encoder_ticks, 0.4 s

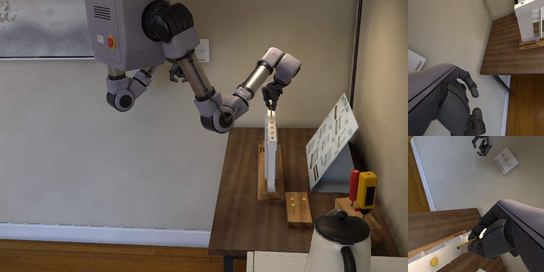R joints 16 8 111 50 -103 -65, 493 -186 282, 20 7 -98, 12 99 9, 0, tips 15 38 125, 21 52 126, 5 44 68, -12 41 60, -27 39 54. L joints -3 2 139 0 -106 -1, 370 286 307, -12 5 -99, -99 0 12, 9, tips 15 -29 108, 22 -63 109, 5 -43 74, -11 -40 66, -27 -37 60. Torso joints 673. Base. Camera -700 -1418 853, 53 76 -37, 81 -59 -3
2234,2135,3310,2613,876,1310,0,15,38,125,21,52,126,5,44,68,-12,41,60,-27,39,54,2017,2075,3625,2045,842,2042,9,15,-29,108,22,-63,109,5,-43,74,-11,-40,66,-27,-37,60,673,0,0,2048

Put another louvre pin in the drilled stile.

2232,2134,3305,2611,881,1305,0,17,43,123,21,47,124,5,44,67,-12,41,60,-27,39,54,2017,2075,3625,2045,842,2042,9,15,-29,108,22,-63,109,5,-43,73,-11,-40,65,-27,-37,59,673,0,0,2048
